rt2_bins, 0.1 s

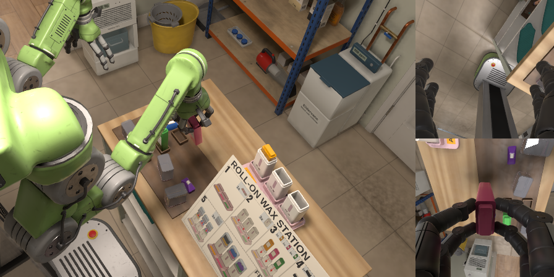R 466 -115 271, 20 5 -98, -97 13 -20, 18, tips 18 -15 146, 18 18 146, -18 17 146, -18 -17 146. L 392 348 195, 0 0 -100, 42 -91 0, 126, tips 18 74 147, 18 -74 147, -18 -74 147, -18 74 147. Base. Camera 14 -590 1133, 42 38 -82, 77 -63 10

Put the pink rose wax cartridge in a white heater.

0 142 115 130 126 134 127 249 128 128 128 128 128 128 128 128 128 128 128 128 128 128 128 128 128 128 0 128 128 128 128 128 128 128 128 128 128 128 128 128 128 128
